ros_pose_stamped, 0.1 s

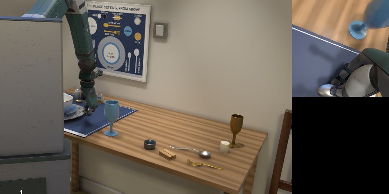R 471 -238 64, 56 22 -80, -74 -31 -60, 0, tips 15 39 124, 21 52 125, 4 52 125. Base. Camera -966 -99 583, 92 -27 -29, -27 -96 6
pose: {position: {x: 0.4705, y: -0.2385, z: 0.0642}, orientation: {x: -0.788, y: 0.527, z: -0.181, w: 0.260}}
gripper: {position: 0.0000}
thumb: {thumb_x: 0.0151, thumb_y: 0.0392, thumb_z: 0.1244}
index: {index_x: 0.0206, index_y: 0.0516, index_z: 0.1250}
middle: {middle_x: 0.0043, middle_y: 0.0518, middle_z: 0.1248}
base: {forward: 0.0000, left: 0.0000, turn_left: 0.000}

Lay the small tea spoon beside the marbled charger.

pose: {position: {x: 0.4718, y: -0.2394, z: 0.0457}, orientation: {x: -0.789, y: 0.527, z: -0.181, w: 0.260}}
thumb: {thumb_x: 0.0162, thumb_y: 0.0474, thumb_z: 0.1220}
index: {index_x: 0.0203, index_y: 0.0451, index_z: 0.1222}
middle: {middle_x: 0.0045, middle_y: 0.0482, middle_z: 0.1226}
